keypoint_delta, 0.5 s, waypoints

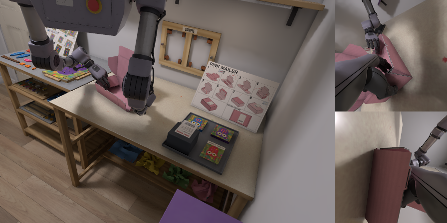R -114 637 1046, 16 52 84, -98 -3 20, 0, tips 11 39 123, 21 50 125, 5 51 125, -12 43 56, -28 40 51. L -346 638 1162, 26 92 30, -79 3 61, 43, tips 15 -30 124, 24 -89 125, 5 -87 126, -12 -41 59, -27 -38 55. Base. Camera 676, 7 56 82, 99 -12 0

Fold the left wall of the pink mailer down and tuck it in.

R500503499502500500502500500t509535481i498480490m500485492r500500500l500500500 L507524492492496500465507522t501487497i499514500m500514499r500500502l500500500 B500500500
